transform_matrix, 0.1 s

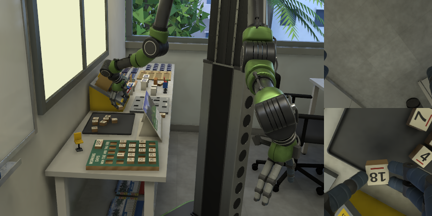R 115 -586 77, 0 0 -100, 100 -7 0, 25, tips 0 -22 145, 12 21 146, -12 20 146. L 442 593 235, 0 0 -100, -100 0 0, 126, tips 0 75 145, 12 -74 147, -12 -74 147. Base. Camera 1198 956 720, -64 -69 -33, -74 67 3
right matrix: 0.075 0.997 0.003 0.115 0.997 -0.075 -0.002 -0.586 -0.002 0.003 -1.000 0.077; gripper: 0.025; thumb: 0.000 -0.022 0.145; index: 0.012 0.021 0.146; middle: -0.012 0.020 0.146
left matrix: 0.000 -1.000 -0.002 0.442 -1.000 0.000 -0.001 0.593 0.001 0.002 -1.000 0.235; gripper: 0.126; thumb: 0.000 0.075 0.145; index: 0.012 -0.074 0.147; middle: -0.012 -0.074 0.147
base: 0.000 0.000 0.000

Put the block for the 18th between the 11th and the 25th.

right matrix: -0.044 0.999 0.002 0.138 0.999 0.044 -0.002 -0.539 -0.002 0.002 -1.000 0.096; gripper: 0.011; thumb: 0.000 -0.013 0.142; index: 0.012 0.014 0.144; middle: -0.012 0.013 0.144
left matrix: 0.000 -1.000 -0.003 0.442 -1.000 0.000 -0.001 0.593 0.001 0.003 -1.000 0.234
